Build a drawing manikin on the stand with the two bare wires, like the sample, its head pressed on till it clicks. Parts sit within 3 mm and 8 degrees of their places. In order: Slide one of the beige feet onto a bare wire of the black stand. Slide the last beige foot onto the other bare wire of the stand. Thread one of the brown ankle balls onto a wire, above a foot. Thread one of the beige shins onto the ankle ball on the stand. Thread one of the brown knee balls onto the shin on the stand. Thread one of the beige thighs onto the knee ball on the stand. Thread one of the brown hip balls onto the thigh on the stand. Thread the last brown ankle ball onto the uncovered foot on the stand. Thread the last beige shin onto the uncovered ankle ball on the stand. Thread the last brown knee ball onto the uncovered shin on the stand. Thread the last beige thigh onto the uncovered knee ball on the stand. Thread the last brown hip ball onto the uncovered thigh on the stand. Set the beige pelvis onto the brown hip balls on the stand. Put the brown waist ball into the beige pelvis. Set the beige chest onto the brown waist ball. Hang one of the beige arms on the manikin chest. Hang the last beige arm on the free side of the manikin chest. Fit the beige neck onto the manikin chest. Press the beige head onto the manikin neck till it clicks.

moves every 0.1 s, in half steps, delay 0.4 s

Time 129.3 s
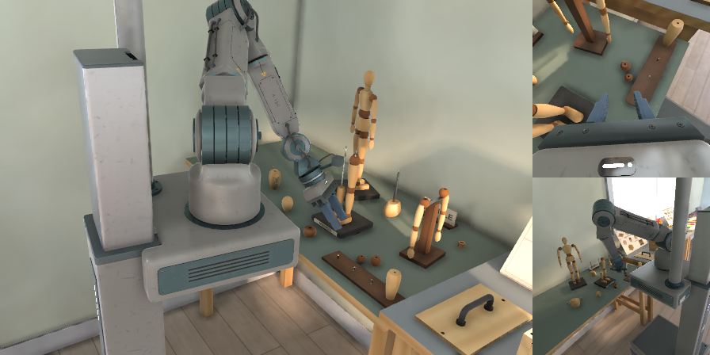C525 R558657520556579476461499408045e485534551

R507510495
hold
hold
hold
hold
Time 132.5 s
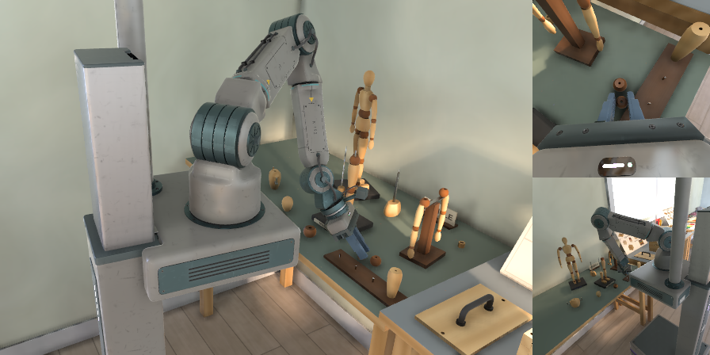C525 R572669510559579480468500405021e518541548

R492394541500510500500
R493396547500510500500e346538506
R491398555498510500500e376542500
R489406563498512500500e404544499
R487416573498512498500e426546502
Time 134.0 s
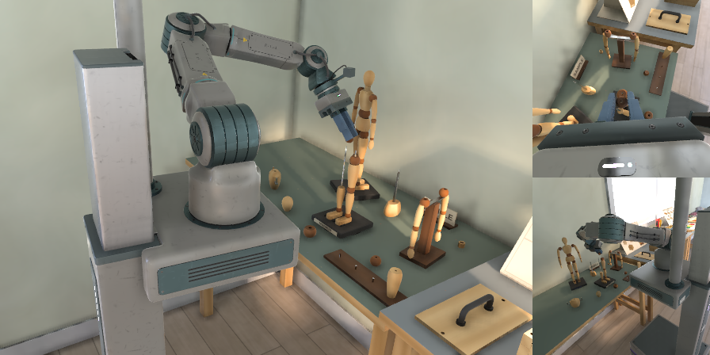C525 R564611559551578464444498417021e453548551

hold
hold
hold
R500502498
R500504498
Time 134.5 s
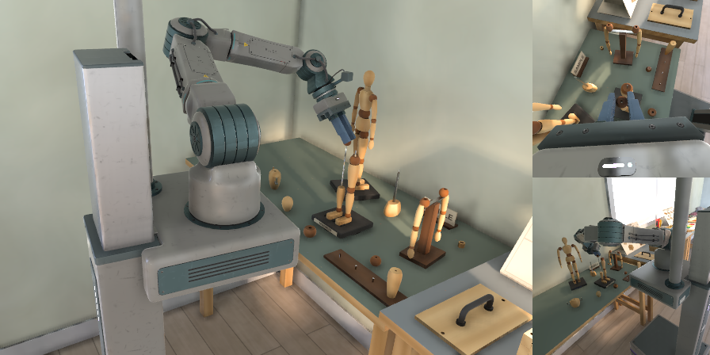C525 R564613561550579464443499418021e453549552

R500506498
R500510498
R500512498
R500512500
R500512500
R502510500
R502506498
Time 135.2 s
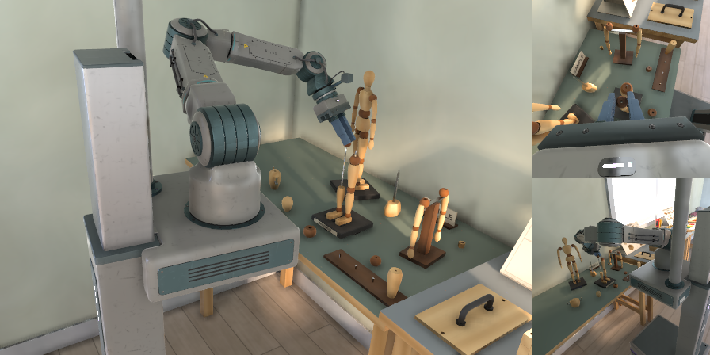C525 R564614560550579464443499418021e454550552

hold
hold
R500528500
R500560500
R500584500e503548515
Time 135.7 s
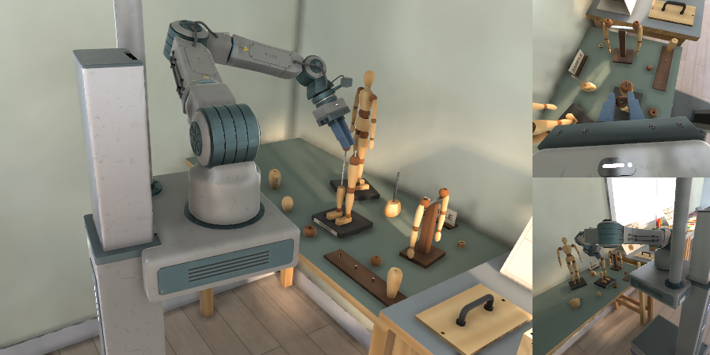C525 R563617560550579464443499418021e454551552

R500592500e505552515
R500588500e507550514
R500578500e506540509
R500556500e509532508
R500534500e507520505
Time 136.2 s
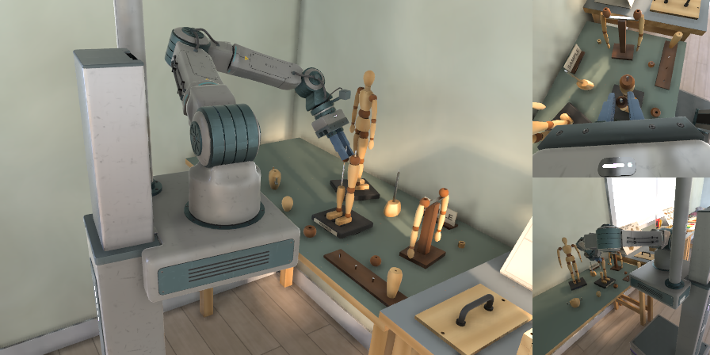C525 R563627560550579464443499418021e454556554

R500514500e504508503
hold
hold
hold
R500502500500500500510
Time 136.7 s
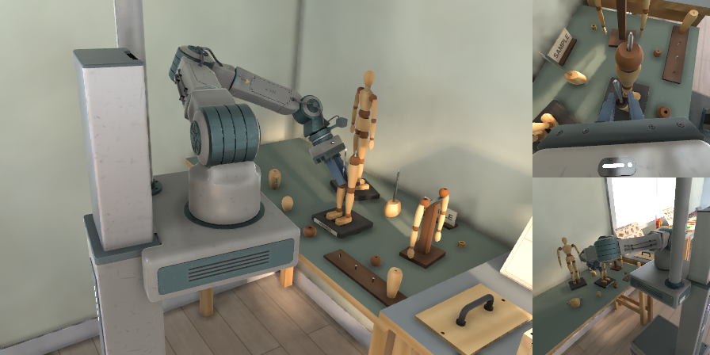C525 R563645560550579464443499418021e456567557

R500502500500500500507
hold
hold
R500498498
hold
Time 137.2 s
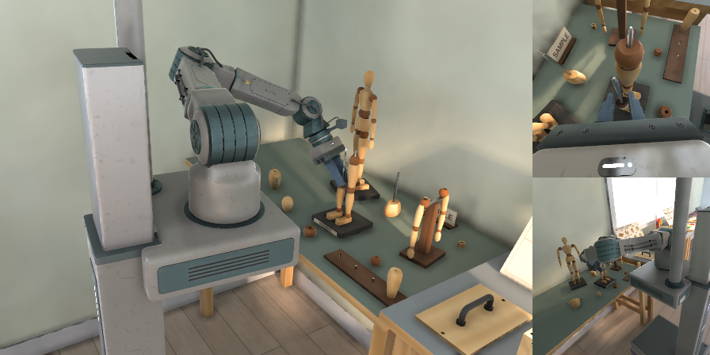C525 R563645560550579464443499418031e456567557

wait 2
R486480509
R468462516
R448460506502504500500
R441476480500508500526
R449504447500512500500e453498478
R466528418500514500500e470508486
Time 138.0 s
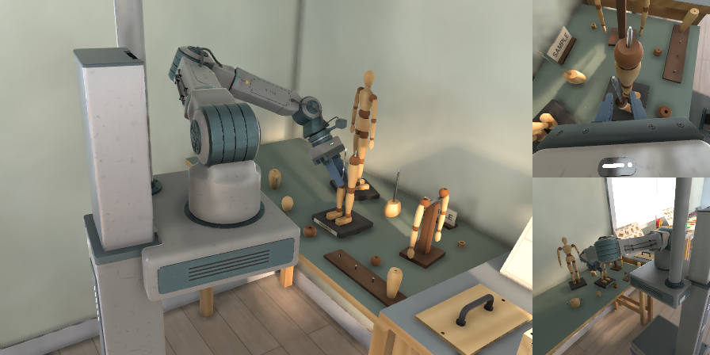C525 R562644561550579464443499418028e455566556

R487532400500516500500e487500493
R503522394500516500500e506492501
R513512393500518500500e521486508
R518508391500516500500e535484511
R524504393500516500500e546480515
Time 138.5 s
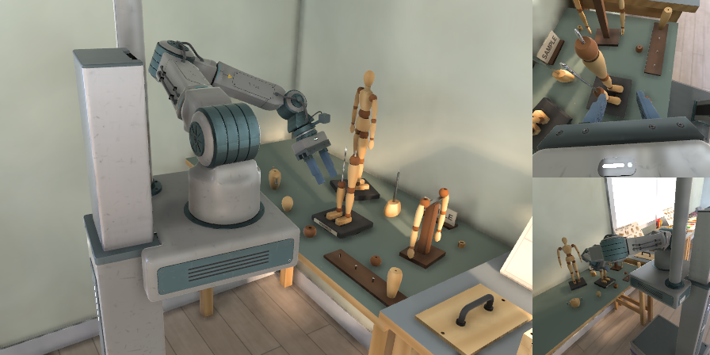C525 R550641552547579461437499423054e444563551

R525502395500516500500e556478517
R529500396500516500500e567476520
R531502396500516500500e580476520
R533502394500516500500e596474517
R537504397500516500500e614474513
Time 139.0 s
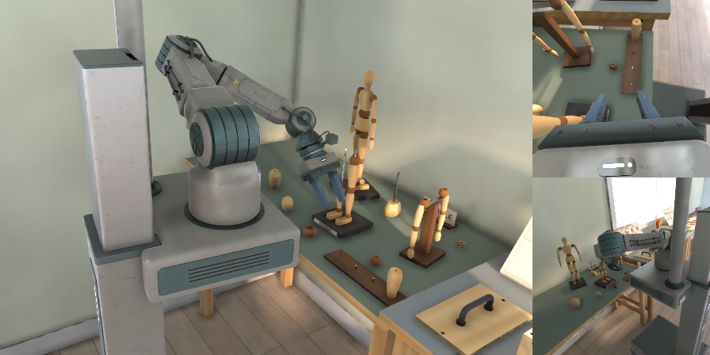C525 R553645524541579454426500433054e450559553

R546508401500516500500e627478509
R555512409500516500500e638484501
R565520421500514500500e638500495
R570528436500512500500e626516491
R556536454500508500500e602522488
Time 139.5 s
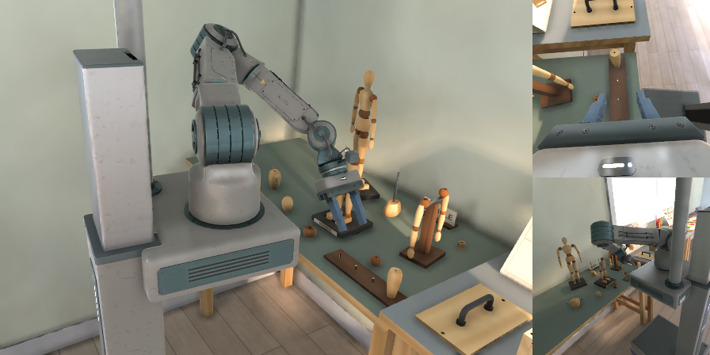C525 R561646496534579449417500444054e474552558

R535534466
R514522482500502498500
hold
R500500502
hold
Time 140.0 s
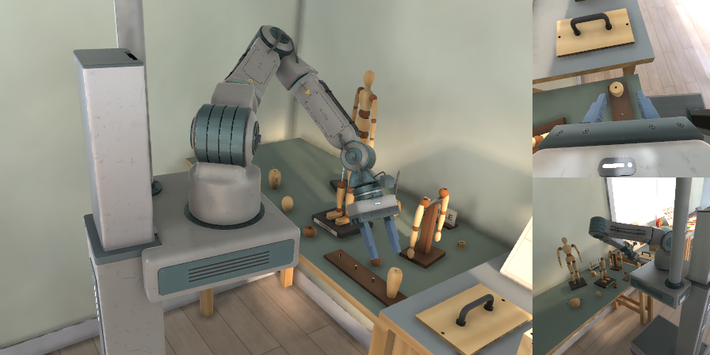C525 R577652477527579445411500455054e507553556

hold
hold
hold
R510518492
R517534485
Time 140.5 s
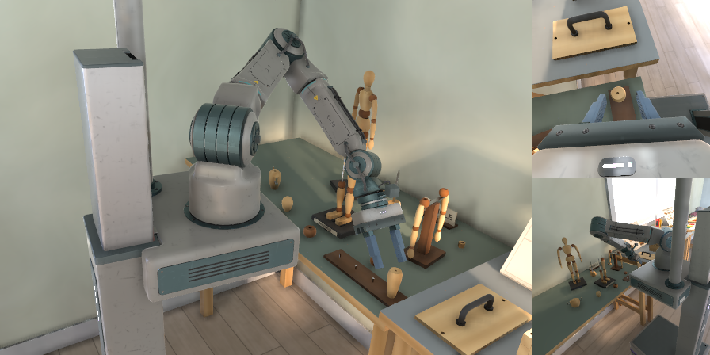C525 R578655475527579445410500456054e512554555

R520540482
R516536483
R508522489
hold
hold
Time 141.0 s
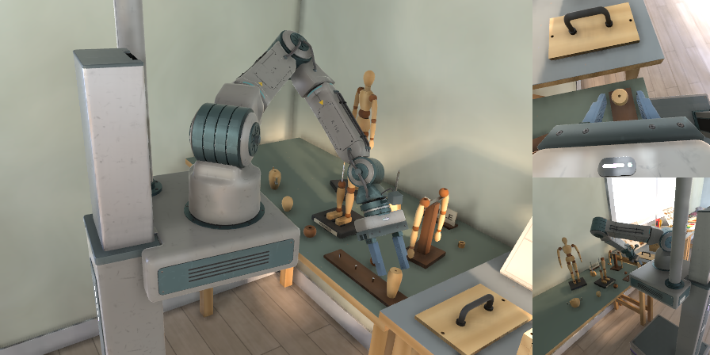C525 R581660473527579445410500456054e520555552

R498498500500500500467
hold
hold
R500500500
hold
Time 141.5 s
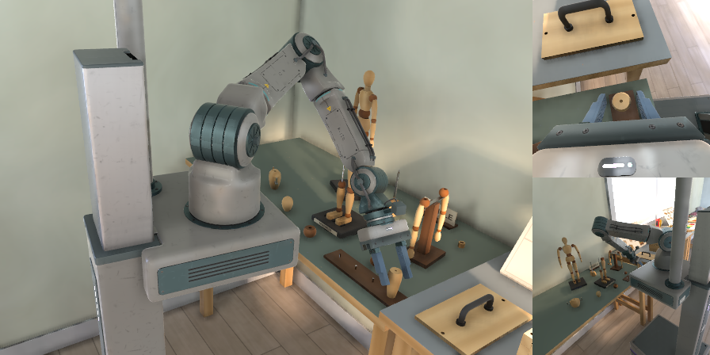C525 R582663471528579445410500456054e524555551

hold
R500476500
R500450502
R496430518500496500500
R493422535500490500500e416474522
R489416555500484500500e396474522
R484416568498482500500e385472516
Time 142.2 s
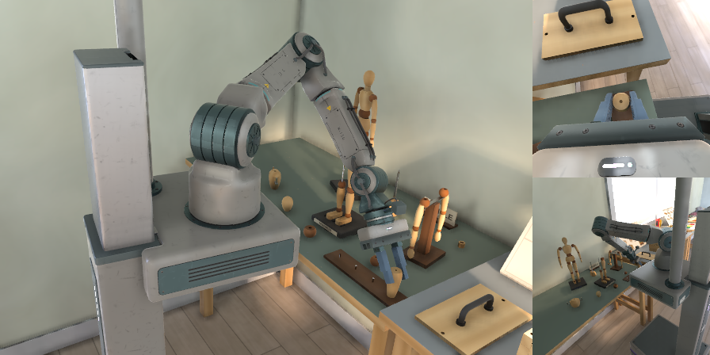C525 R582661471527579445410500456030e523555551

R483416576498480500500e382474507
R484418578500480500500e385476502
R484422580500480500500
R483428586500480500500
R482434592500478500500
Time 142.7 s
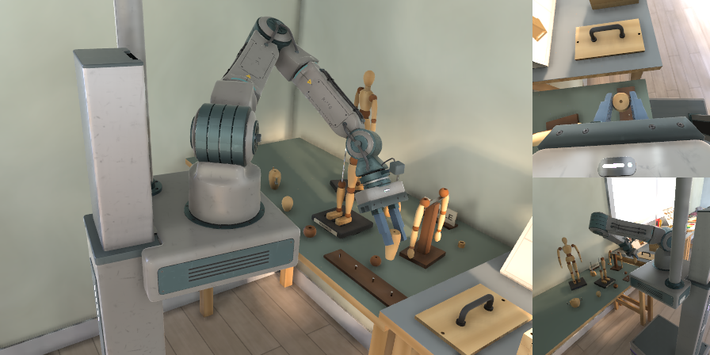C525 R580641482533579448415500447030e501546555

R481438596498478500500
R480444598500480500500
R480450602500480500500e432504484
R479456604500478500500e444506485
R477460606500478500500e450506486
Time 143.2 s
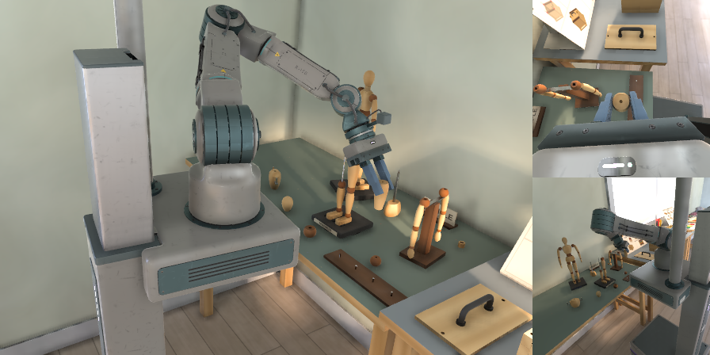C525 R576621505542579456427501432030e473541553

R477460606500480500500
R477462606500480500500
R477464606500480500500
R478468600500480500500
R485490576500484500500
